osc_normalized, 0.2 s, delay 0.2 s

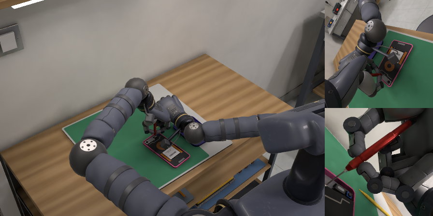R 718 37 835, 77 -5 -64, 62 31 73, 0, tips 35 65 102, 21 42 64, 5 40 64, -10 38 59, -22 38 55. L 594 109 843, 10 21 -97, 5 97 22, 0, tips 18 -36 107, 18 -57 107, 6 -45 63, -10 -43 56, -22 -42 51. Base. Camera -283 470 1796, 69 -31 -66, -39 -92 2

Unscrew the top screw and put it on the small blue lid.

[0.000, 0.000, 0.000, 0.000, 0.000, 0.000, 1.00, 0.000, 0.000, 0.000, 0.000, 0.000, 0.000, 0.000, 0.000, 0.000, 0.000, 0.000, 0.000, 0.000, 0.000, 0.000, 0.002, 0.005, 0.000, -0.003, -0.002, 0.180, 1.00, 0.000, 0.000, 0.000, 0.000, 0.000, 0.000, 0.000, 0.000, 0.000, 0.000, 0.000, 0.000, 0.000, 0.000, 0.000, 0.000, 0.000, 0.000]
